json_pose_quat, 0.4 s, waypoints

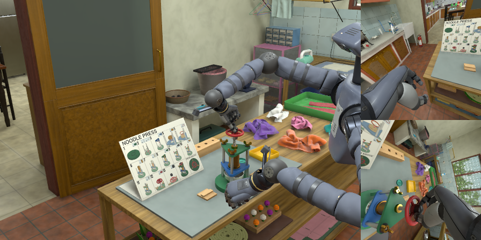R 514 -159 300, -48 -6 -87, 8 -100 3, 10, tips 15 30 124, 15 65 125, 7 45 63, -10 43 56, -22 42 51. L 441 301 234, 7 -42 -91, -99 -17 0, 15, tips 15 -26 124, 15 -68 125, 7 -43 74, -10 -40 66, -22 -39 59. Base. Camera 317 1412 978, 25 -89 -37, -97 -26 -3
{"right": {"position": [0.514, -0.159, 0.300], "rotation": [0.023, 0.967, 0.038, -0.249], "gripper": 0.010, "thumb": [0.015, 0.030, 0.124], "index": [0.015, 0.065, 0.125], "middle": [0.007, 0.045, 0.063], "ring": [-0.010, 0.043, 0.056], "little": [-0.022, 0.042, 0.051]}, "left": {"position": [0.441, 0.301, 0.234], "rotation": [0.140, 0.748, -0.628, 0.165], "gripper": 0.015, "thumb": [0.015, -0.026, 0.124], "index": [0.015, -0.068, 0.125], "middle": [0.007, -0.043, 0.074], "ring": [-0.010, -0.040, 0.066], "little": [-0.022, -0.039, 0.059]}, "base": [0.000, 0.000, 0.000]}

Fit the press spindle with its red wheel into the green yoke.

{"right": {"position": [0.514, -0.158, 0.298], "rotation": [0.024, 0.967, 0.041, -0.250], "gripper": 0.012, "thumb": [0.015, 0.028, 0.124], "index": [0.015, 0.067, 0.125], "ring": [-0.010, 0.044, 0.055]}, "left": {"position": [0.442, 0.301, 0.234], "rotation": [0.141, 0.745, -0.631, 0.164], "middle": [0.007, -0.044, 0.074], "little": [-0.021, -0.039, 0.059]}}
